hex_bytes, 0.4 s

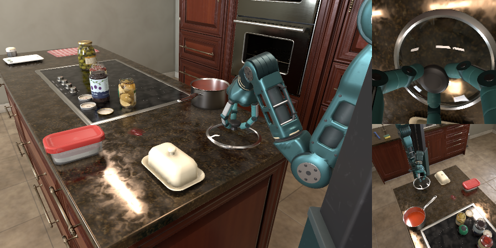R 166 379 762, -7 97 24, 6 24 -97, 33, tips 0 -24 152, 21 12 152, -22 13 152. Camera 478, 1 46 89, 100 -2 0

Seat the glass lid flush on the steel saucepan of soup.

7AB3AC68F80280582BE1F8008347D97D87E57C08347E67CC
